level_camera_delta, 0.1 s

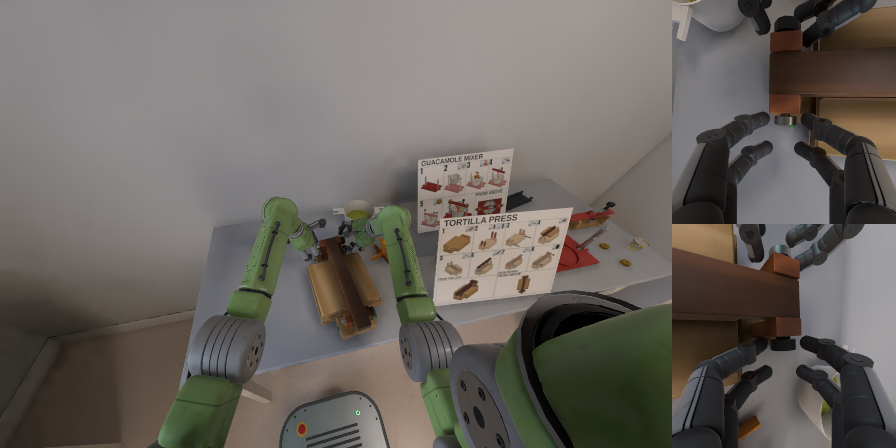R 41 637 512, -46 80 38, -26 -53 80, 35, tips 18 -25 147, 18 26 147, -18 22 146, -18 -22 146. L -83 638 471, 25 94 25, 32 16 -94, 33, tips 19 25 147, 18 -24 147, -18 -20 146, -18 20 146. Base. Camera 730, 0 74 68, 100 0 0

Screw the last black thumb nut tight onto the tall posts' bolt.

R499501501527500509501t500500500i500500500m500502501r500498500 L499499500472501491498t500498500i500500500m500498501r500502501 B500500500
